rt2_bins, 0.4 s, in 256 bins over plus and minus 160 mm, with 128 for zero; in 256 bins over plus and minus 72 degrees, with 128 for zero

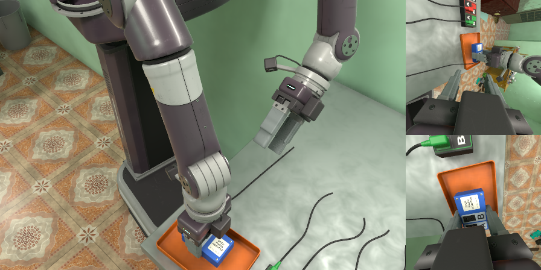R 503 -211 856, 1 1 -100, 25 -97 0, 55. L 467 -30 984, 14 -74 -66, -6 -67 74, 56. Camera 741 -391 1519, -52 38 -76, 59 81 0

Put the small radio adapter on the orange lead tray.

0 128 128 110 128 128 128 133 128 128 128 128 128 128 104
